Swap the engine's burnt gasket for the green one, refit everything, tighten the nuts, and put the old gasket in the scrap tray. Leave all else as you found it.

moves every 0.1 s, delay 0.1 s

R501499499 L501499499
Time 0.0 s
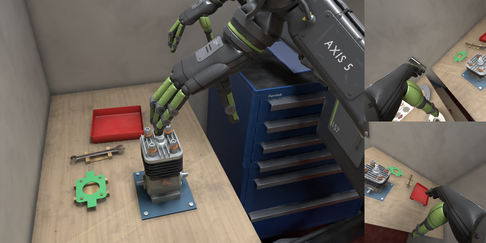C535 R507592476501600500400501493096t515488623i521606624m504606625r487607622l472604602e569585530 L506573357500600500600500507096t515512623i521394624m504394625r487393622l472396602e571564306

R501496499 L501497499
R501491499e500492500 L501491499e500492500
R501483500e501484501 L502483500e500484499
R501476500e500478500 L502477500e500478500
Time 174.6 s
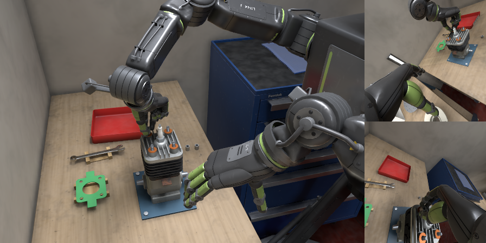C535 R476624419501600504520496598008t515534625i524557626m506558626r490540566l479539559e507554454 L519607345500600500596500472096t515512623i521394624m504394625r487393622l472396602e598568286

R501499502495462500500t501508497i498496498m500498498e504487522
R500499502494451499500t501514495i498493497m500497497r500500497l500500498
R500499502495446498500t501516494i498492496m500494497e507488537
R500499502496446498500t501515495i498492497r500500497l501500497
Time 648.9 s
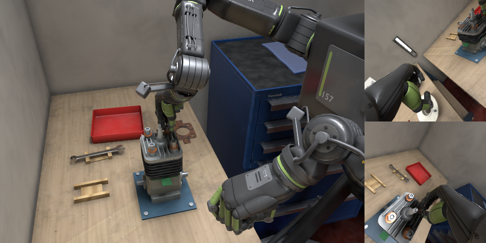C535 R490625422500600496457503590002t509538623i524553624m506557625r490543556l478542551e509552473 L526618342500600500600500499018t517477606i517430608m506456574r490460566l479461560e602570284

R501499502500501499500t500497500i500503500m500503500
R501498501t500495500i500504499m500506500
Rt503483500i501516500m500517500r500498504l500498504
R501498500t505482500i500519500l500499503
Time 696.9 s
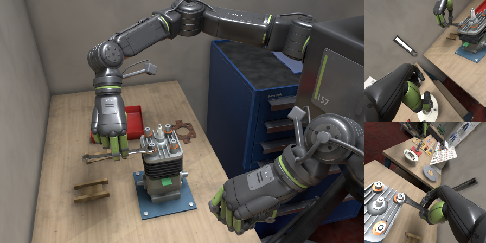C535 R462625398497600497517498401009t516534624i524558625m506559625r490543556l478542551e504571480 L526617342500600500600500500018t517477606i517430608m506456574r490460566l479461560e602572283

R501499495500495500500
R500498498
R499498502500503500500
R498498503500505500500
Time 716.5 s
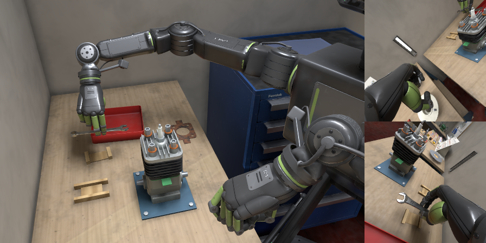C535 R435649449497600498521498402009t515534624i523558625m507559625r490543556l478542551e500593496 L526618342501600499600499499018t517477606i517430608m506456574r490460566l479461560e610580293

R491535501500496501500
R496527501
R500520501
R501514500e499513496
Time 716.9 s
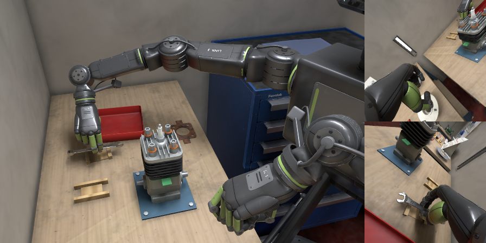C535 R430665449496600497526498404009t515534624i523558625m507559625r490543556l478542551e494600484 L526617342501600499600499499018t517477606i517430608m506456574r490460566l479461560e610579293

R501510499
R502506500
R501502500
hold
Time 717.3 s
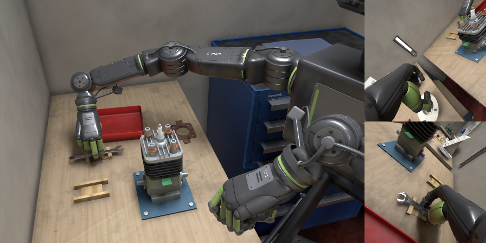C535 R430670449496600497526499403009t515534624i523558625m507559625r490543556l478542551e494604483 L526617342501600499600499499018t517477606i517430608m506456574r490460566l479461560e610580293

R502499500
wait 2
Rt500507498i500497499m499496498
R502499500500501500500t500502500i500499500m500499500
Rt500499500i500501500m500501500
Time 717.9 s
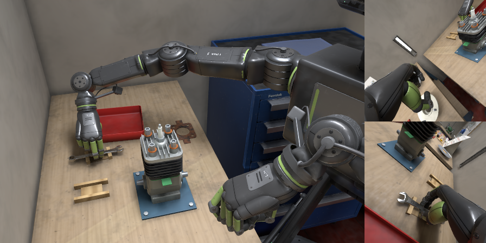C535 R430670449496600497526499403009t515534624i523558625m507559625r490543556l478542551e494604483 L526618342501600499600499499018t517477606i517430608m506456574r490460566l479461560e610580293

R501499500500499500500t500497500i500503500m501503500
R501497500t500495500i500505500m500505500
R501494499t500491500i500511500m500510500r500500503l500498504
R502490500t500493500i500508500m499507500r500499504l500499503
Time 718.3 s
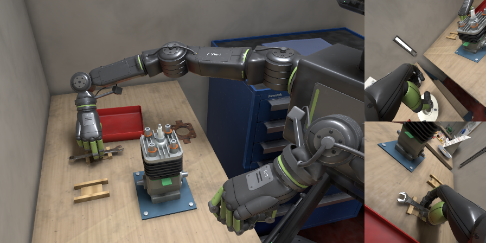C535 R430670449496600497526499404015t515531624i524561626m507562625r490543556l478542551e494605482 L526618342501600499600499499018t517477606i517430608m506456574r490460566l479461560e610580293

R502487500t500496500r500498507l501498506
R502484500r500499504l500500503
R502482499r500501504l500500503
R501483499r500500502l500500502
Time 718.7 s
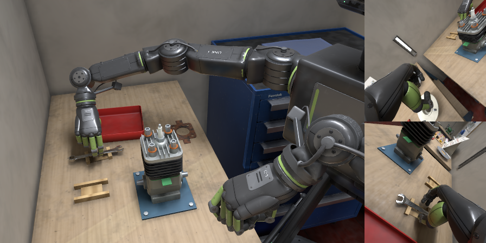C535 R431665449496600497526499404029t515524624i524569626m506569625r490541562l478540556e494602484 L526617342501600499600499499018t517477606i517430608m506456574r490460566l479461560e610580293

R501487500r500500502
hold
R502497500r500499501l501500501
Rr500499501
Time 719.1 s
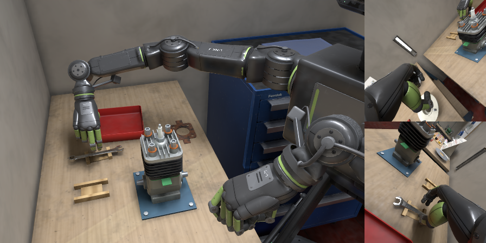C535 R430660449496600497526498404029t515524624i524569626m506569625r490541564l478540558e495601485 L526617342501600499600499499018t517477606i517430608m506456574r490460566l479461560e610580293

Rl500499501
Rr500500501l500499501
Rr500500501
hold
hold
R502499499
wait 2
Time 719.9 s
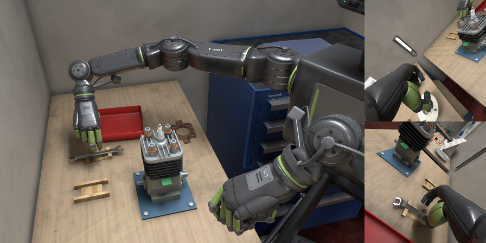C535 R431660449496600497526498404029t515524624i524569626m506569625r490540566l478539560e495600485 L526618342501600499600499499018t517477606i517430608m506456574r490460566l479461560e610580293

hold
R501496500 L502497500
R501490500e500493500 L502491500e499491500
R502481499e500484500 L501482500e499482500
R502475500e500478500 L501476500e499477501
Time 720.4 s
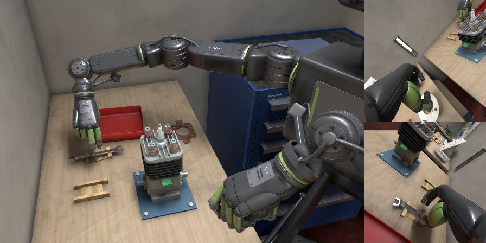C535 R430657449496600497526498404029t515524624i524569626m506569625r490540566l478539560e495599485 L526615342501600499600499499018t517477606i517430608m506456574r490460566l479461560e610578293

R502474500e500479500 L502475500e499479501
R502477500e500481499 L502478500e499481500
R501478500e499480499 L501478500e498480500
R501478500e499480498 L501479500e499479500
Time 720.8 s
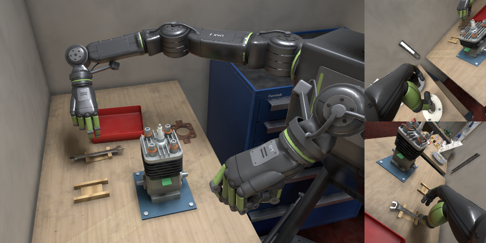C535 R431647449496600497526498404029t515524624i524569626m506569625r490540566l478539560e495590486 L526604342500600500600500499018t517477606i517430608m506456574r490460566l479461560e610569293

R502481499e499481498 L502482499e499481500
R502488499e499485498 L502489499e499486499
L502496500
hold
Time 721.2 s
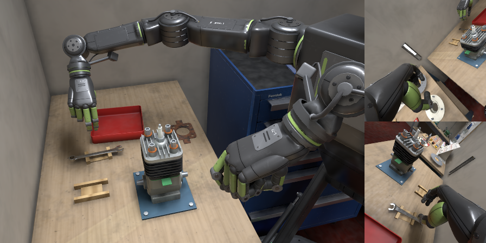C535 R431640449496600497526498404029t515524624i524569626m506569625r490540566l478539560e495581486 L526598342501600499600499499018t517477606i517430608m506456574r490460566l479461560e610561293

hold
hold
hold
Ri500501500
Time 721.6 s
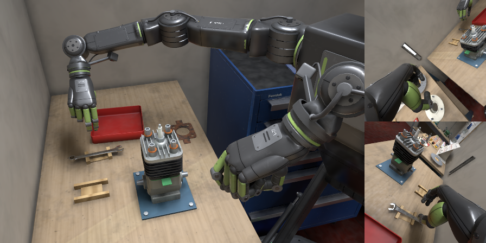C535 R431641449496600497526498404029t515524624i524569626m506569625r490540566l478539560e495581485 L526598342501600499600499499018t517477606i517430608m506456574r490460566l479461560e610560293

Rt500493501i499510502m499492495
Rt500480502i496523502m499482480
Rt500469500i494529500m500476462
R502498500t501470497i495526496m501484459
Ri495515496m501493473
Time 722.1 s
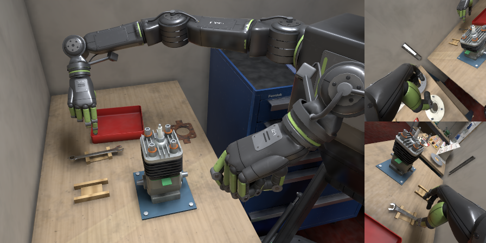C535 R430641449496600497526498404048t514507627i520590628m505550605r490540566l478539560e495581485 L526598342501600500600499499018t517477606i517430608m506456574r490460566l479461560e610560293

Rm501500487
Rm500500494
hold
hold
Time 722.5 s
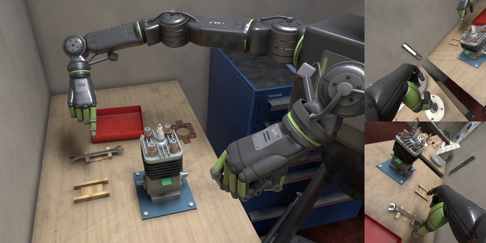C535 R431641449496600497526498404072t515488623i516605624m506544576r490540566l478539560e495581485 L526598342501600499600499499018t517477606i517430608m506456574r490460566l479461560e610560293

hold
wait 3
R508499503500504501500t500514502i500487502
R515500507500509500500t500517500i500483499
R523500512500513500500t500516497i500485497
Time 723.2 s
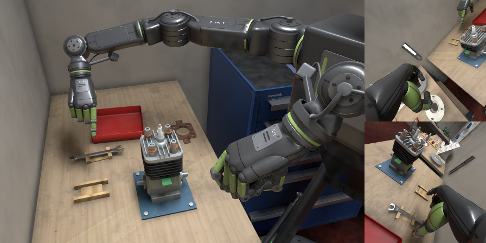C535 R431641449496600498524499403068t515490623i515603625m506544574r490540566l478539560e496581488 L526598341501600500600499499018t517477606i517430608m506456574r490460566l479461560e610560293

R529500514500517500500t500511491i500488487
R532500515500519500500t500512484i500488484
R532501514499518500500t501511486i501489487
R532501514499518499500t500512491i501490494
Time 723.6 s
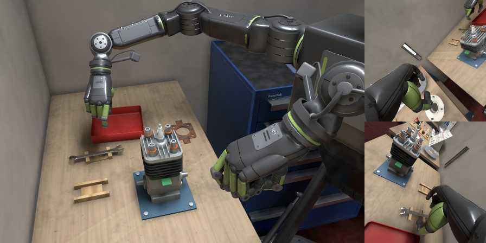C535 R442642456496600499500499400037t516510616i515581614m506544574r490540566l478539560e510580508 L526598342501600499600499499018t517477606i517430608m506456574r490460566l479461560e610560293

R531501514500519499500t499502499i500501501
R531501514500519500500t500505498i501496499m500500498r500500498l500501498e539502525
R531501514500518500500t501503499i501496499m500500501r499500500l501500500e539503522
R532501514499518499500t501503499m500500501r500500501
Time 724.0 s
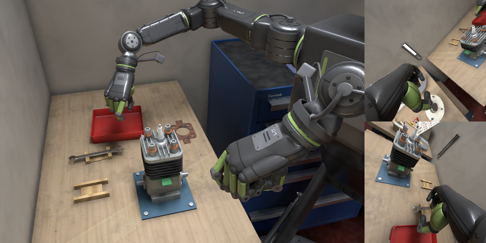C535 R455643463496600499471498404025t516519608i516575609m506544574r490540566l478539559e527580522 L526598342501600500600499499018t517477606i517430608m506456574r490460566l479461560e610561293

R532502514499518499500t501502500m500500501r500500501l500500501
R531502515500519499500t500502500
R530502515500519499500
R530504514500519500500i500498499m500500499r500500499e536490508
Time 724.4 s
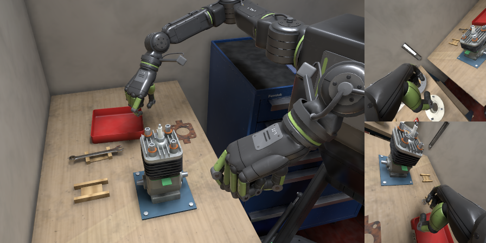C535 R469644470497600499446498416018t517523607i517569607m506544574r490540566l478539560e544578529 L526598342501600499600499499018t517477606i517430608m506456574r490460566l479461560e610561293

R530507514500519500500t500499500i499500500m500499500r500500499e535489506
R530508513499519499500t501500500m500500501r500499500e534491504
R530509513499519499500i500501501m500500501r500500501
R530509514500520499500t500501500
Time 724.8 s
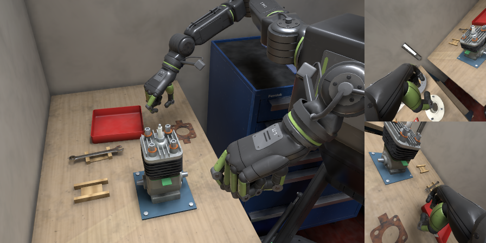C535 R482647476497600499424498435017t517523607i517569607m506543574r490540566l478539560e560574532 L526598342501600500600499499018t517477606i517430608m506456574r490460566l479461560e610561293

R529509514500520500500e538506500
R529510513500520500500e541517498
R528510512500519499500e537515496
R524511511500515500500e529508495
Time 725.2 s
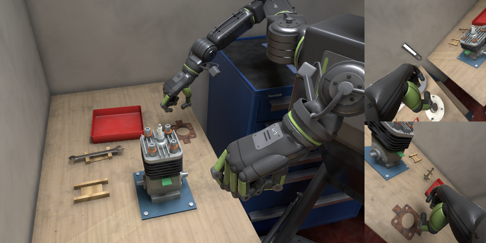C535 R495652483498600499408498460017t517524607i517570608m506543575r490540567l478539560e577576532 L526598342500600499600500499018t517477606i517430608m506456574r490460566l479461560e609561293

R520513508500510500500e521503496
R516516505500505500500e511502497
R512517502e503500499
R509514502
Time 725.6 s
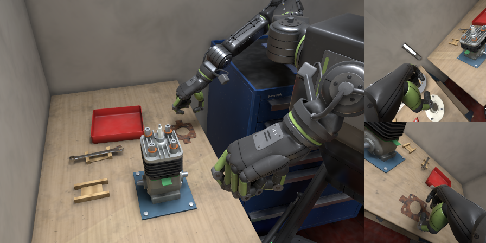C535 R503657486498600499403498476017t517524607i517570608m506543575r490540567l478539560e587579530 L527598342500600499600500499018t517477606i517430608m506456574r490460566l479461560e609560293

R506510501e500502500
R503505500
hold
hold
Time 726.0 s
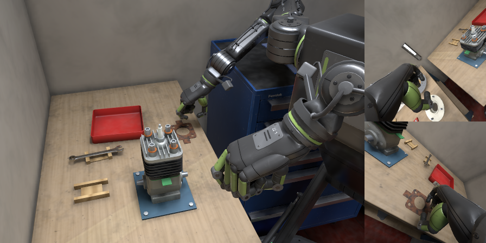C535 R507664487498600499403498476017t517524607i517570608m506543575r490540567l478539560e587579530 L526598342500600499600500499018t517477606i517430608m506456574r490460566l479461560e609560293

hold
hold
hold
R500499500
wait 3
R500504499
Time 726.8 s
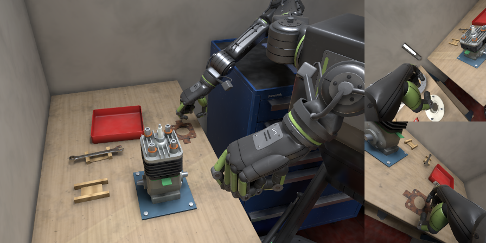C535 R506664488498600499403498476017t517524607i517570608m506543575r490540567l478539560e587579530 L526598342501600499600499499018t517477606i517430608m506456574r490460566l479461560e609560293

R499511499e494505502
R499518499500500499500e490508503
R500521499e489511502
R500517499e492510501
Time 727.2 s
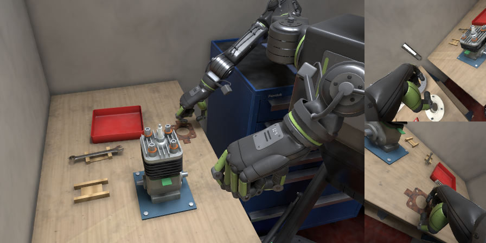C535 R506669487499600499403499476017t517524607i517570608m506543575r490540567l478539560e585582531 L527598342500600499600500499018t517477606i517430608m506456574r490460566l479461560e609561293

R500512499e495507501
R501508499e495503501
R501506500e496501501
R501505500e497503500
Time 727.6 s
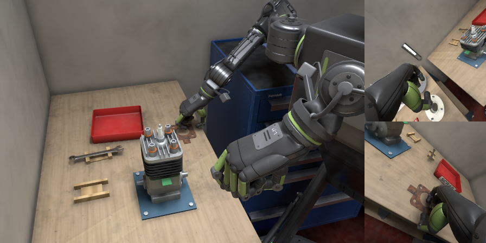C535 R506675487499600499403499476017t517524607i517570608m506543575r490540567l478539560e582585531 L526598342501600499600499499018t517477606i517430608m506456574r490460566l479461560e609561293

R500503499e498501501
R500501499e497499501
Re498500500
hold
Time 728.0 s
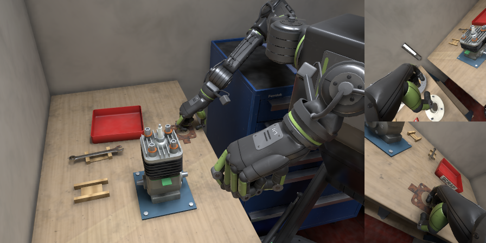C535 R506677487499600499403499476017t517524607i517569607m506543575r490540567l478539560e580585532 L526598342500600499600500499018t517477606i517430608m506456574r490460566l479461560e609561293

R501500500500501500500
hold
R501500500500500500500i499501501
hold
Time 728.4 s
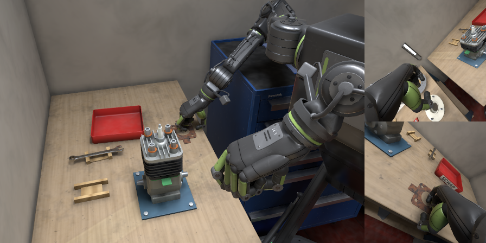C535 R506677487499600499403499476017t517524606i517569607m506543575r490540567l478539560e581586531 L526598342500600499600500499018t517477606i517430608m506456574r490460566l479461560e609560293

hold
Rt500505500i500496501
Rt501505500
Ri501495500
R501500500i501495500
Rt500501500i501495500
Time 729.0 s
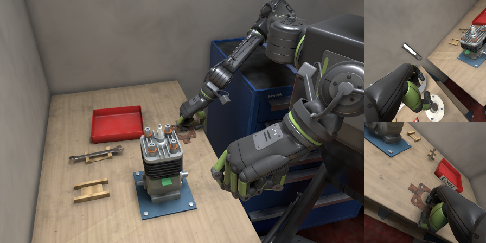C535 R506677487499600499403499476011t517529607i517566608m506543575r490540567l478539560e581586531 L526598342500600499600499499018t517477606i517430608m506456574r490460566l479461560e609560293

Rt500501500i500495500
Rt500502500i500495500
Rt500503500i500495500
Rt500504500i501495500
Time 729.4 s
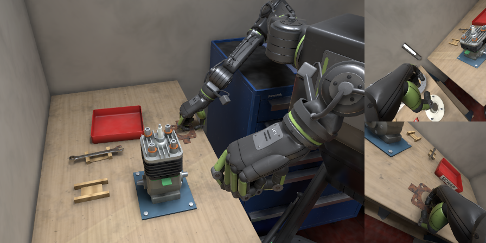C535 R506677487499600499403499476006t518531606i518560608m506543575r490540567l478539560e581585531 L526598342500600499600500499018t517477606i517430608m506456574r490460566l479461560e609560293

Rt500500499i500499500
Rt500502498i500497498m500500498r500500498l501500499
Rt501505497i501495497m500500497r500500497l501500497
Rm500500497
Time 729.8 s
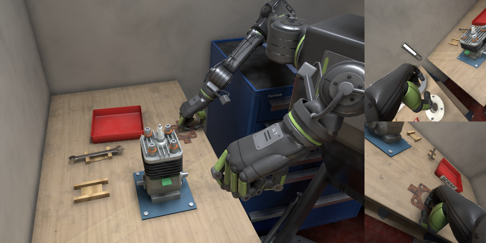C535 R506677487499600499403499476005t518531607i518559608m506543574r490540566l478539560e581585532 L526598342500600499600500499018t517477606i517430608m506456574r490460566l479461560e609560293

Rm500500497r500500497
Rm500500497r500500497l501500498
Rt500504497m500500497l501500498
Rm500500497r500500497l500500498
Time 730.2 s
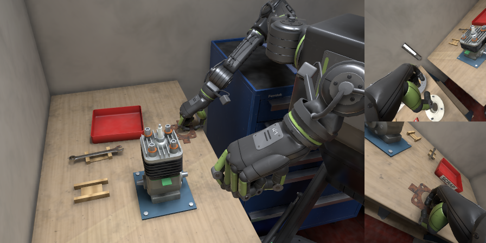C535 R506677488499600499403499476004t518532607i519559608m506544570r490540562l479539557e581585531 L527598342500600499600500499018t517477606i517430608m506456574r490460566l479461560e609560293

Rm500500497r500500497l500500498
R500498499
R500496499m500500497r500501497l500501498e495494501
R500493499e493488502
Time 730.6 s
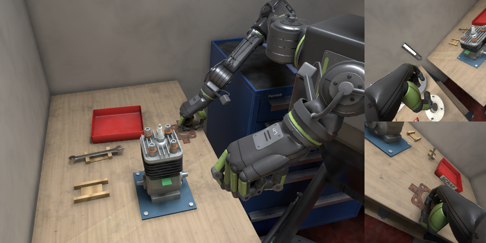C535 R506676488499600499403499476004t518532607i519560608m506544567r490540559l479540554e581585531 L526598342500600499600500499018t517477606i517430608m506456574r490460566l479461560e609560293

R500490499e495488501
R500487499m500501498r500501499l500501498e498487501
R501484499
R501480499
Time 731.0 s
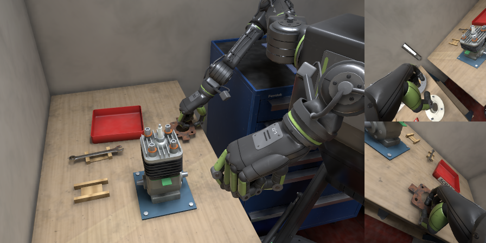C535 R506672488499600499403499476004t518532606i518560608m506544564r490541557l478541552e579580532 L526598342501600499600499499018t517477606i517430608m506456574r490460566l479461560e609560293

R499475499t499503498r499501499
R489475500
R476478501500501500500
R460484502r500501499
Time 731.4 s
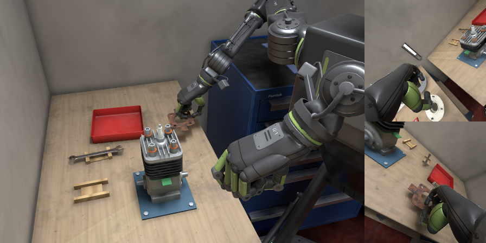C535 R503662488499600499403499476005t518532606i518560608m506545563r490542556l478541551e577570532 L527598342500600499600500499018t517477606i517430608m506456574r490460566l479461560e609560293

R449490503500502500500t499500499i500496498r500501500l500500501
R443495503500502500500i500497498m500500502r500500502l501500502
R442497504500502501500t500500499m500500503r500499503l501499503
R442498504501502501500
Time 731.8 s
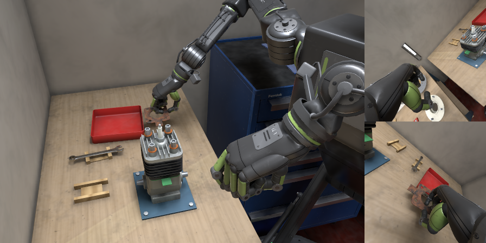C535 R480659488500600498402499479005t517532606i518559608m506545564r490542557l478541552e557566531 L526598342501600499600499499018t517477606i517430608m506456574r490460566l479461560e609560293

R443498504501502501500t500502499i501497498
R444499504500502501500i501496498e460511488
R446500504500502501500t500503499m500500499r500501499l500501499e463516487
R456500503t500503498i501495497m500500498r500501498l500501498e470515488
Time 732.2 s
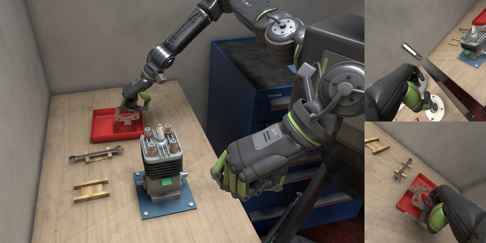C535 R454659490499600498402499482005t518532607i519559608m506545566r490542559l479540554e537568526 L526598342500600499600500499018t517477606i517430608m506456574r490460566l479461560e610561293

R470501503t500504498i501494497
R486499503m500500498r500501498
R497498501t500502498i501496498
Rt500501499i500497499m500500501r500500501
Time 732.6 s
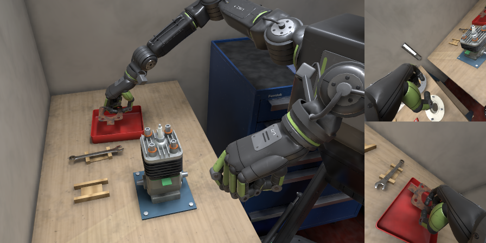C535 R442660490499600498401499483005t518532607i519559608m506545564r490543557l478541552e528573522 L526598342501600499600499499018t517477606i517430608m506456574r490460566l479461560e610560293

Rm500500502r500499502l500499502
Rm500499503
Rr500499502
hold
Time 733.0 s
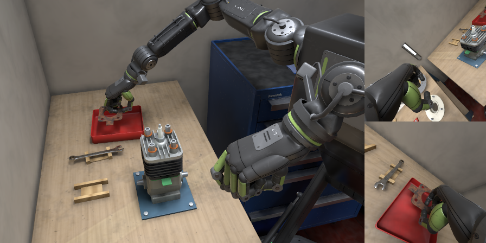C535 R442660490499600498401498483005t518532607i518559608m506544566r490542559l478540553e528573522 L526598342501600499600499499018t517477606i517430608m506456574r490460566l479461560e610560293

R502499500
hold
R502498501
hold
hold
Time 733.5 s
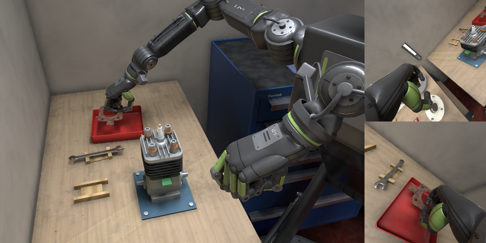C535 R442660491499600498401498483004t518532607i518559608m506544566r490541560l478540554e528573522 L526598342501600499600499499018t517477606i517430608m506456574r490460566l479461560e610560293

R500503500
R499508501i501497498m500500501l501500501
R499514501
R499518501
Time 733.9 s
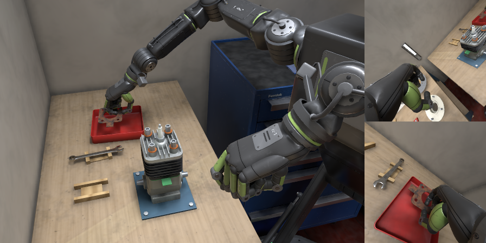C535 R442662491498600498401498483004t518532607i518559608m506544567r490541560l478540554e527574521 L526598342501600499600499499018t517477606i517430608m506456574r490460566l479461560e610560293

R500519500
R501517501
R501514500
R502511500
